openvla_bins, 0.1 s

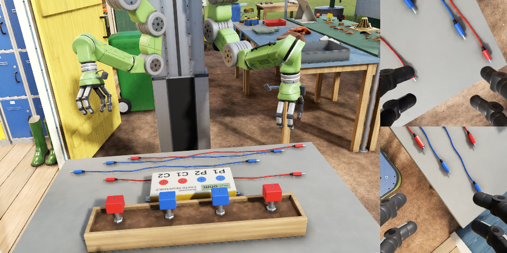R -362 -63 1258, 15 98 8, -52 15 -84, 75, tips 18 -50 147, 18 41 144, -18 41 144, -18 -41 144. L 350 -19 1135, 14 88 45, 54 -44 71, 74, tips 18 50 147, 18 -41 143, -18 -41 143, -18 41 143. Base. Camera 651, -6 -90 -43

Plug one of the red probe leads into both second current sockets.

128 128 128 128 128 128 118 128 131 125 128 125 127 128 125 127 128 131 127 128 132 128 133 146 131 113 128 126 126 128 131 128 128 131 128 128 125 128 128 128 128
